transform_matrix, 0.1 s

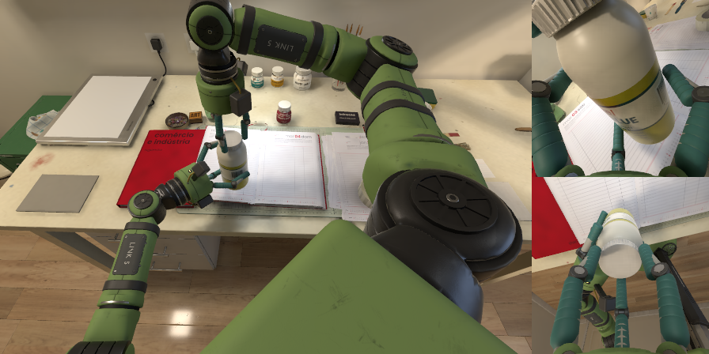R 441 -260 232, 0 1 -100, -47 -88 0, 52. L 454 -271 136, -3 -100 -7, -100 3 1, 101. Camera 104 -52 606, 43 -41 -80, -69 -73 0
right matrix: 0.881 -0.473 -0.004 0.441 -0.473 -0.881 0.007 -0.260 -0.007 -0.004 -1.000 0.232; gripper: 0.052
left matrix: 0.003 -1.000 -0.031 0.454 -0.070 0.031 -0.997 -0.271 0.998 0.005 -0.070 0.136; gripper: 0.101

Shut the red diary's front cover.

right matrix: 0.881 -0.473 -0.003 0.440 -0.473 -0.881 0.005 -0.262 -0.005 -0.003 -1.000 0.234; gripper: 0.043
left matrix: 0.110 -0.994 -0.013 0.455 -0.084 0.004 -0.996 -0.219 0.990 0.111 -0.083 0.139; gripper: 0.094
